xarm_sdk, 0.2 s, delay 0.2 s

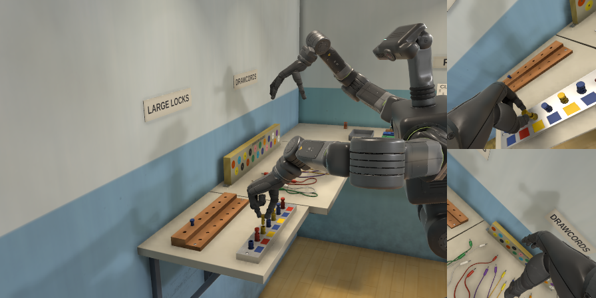R 479 -293 325, 0 0 -100, 100 0 0, 96, tips 15 -12 123, 21 106 124, 4 106 125, -13 107 122, -28 104 102. L 479 234 78, 3 0 -100, -99 12 -3, 2, tips 15 -34 124, 16 -56 126, 7 -45 62, -10 -42 56, -22 -42 51. Base. Camera 266 1295 583, 28 -92 -28, -96 -28 -4
right.set_servo_cartesian([479.2, -292.7, 325.0, 179.9, 0.0, 90.0])
right.set_gripper_position(850)
right.move_thumb(14.9, -12.1, 123.1)
right.move_index(21.1, 105.7, 124.2)
right.move_middle(4.0, 106.3, 125.3)
right.move_ring(-12.5, 106.7, 121.6)
right.move_little(-28.2, 104.4, 102.2)
left.set_servo_cartesian([479.2, 233.7, 78.3, -178.1, 0.1, -96.8])
left.set_gripper_position(15)
left.move_thumb(14.9, -33.8, 124.3)
left.move_index(16.1, -56.2, 125.7)
left.move_middle(6.7, -44.8, 62.5)
left.move_ring(-10.0, -42.0, 56.3)
left.move_little(-21.8, -42.2, 51.1)
base.move(0.0, 0.0, 0.0)

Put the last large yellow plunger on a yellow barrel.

right.set_servo_cartesian([479.8, -292.9, 324.6, 179.9, 0.0, 90.0])
right.move_thumb(14.9, -12.0, 123.1)
left.set_servo_cartesian([479.5, 234.4, 75.8, -178.4, 0.1, -96.9])
left.set_gripper_position(0)
left.move_thumb(16.1, -45.3, 121.2)
left.move_index(18.1, -44.2, 121.6)
left.move_middle(6.7, -44.8, 62.2)
left.move_ring(-10.5, -41.6, 56.8)
left.move_little(-21.0, -41.4, 51.4)
base.move(-0.1, 0.0, 0.0)
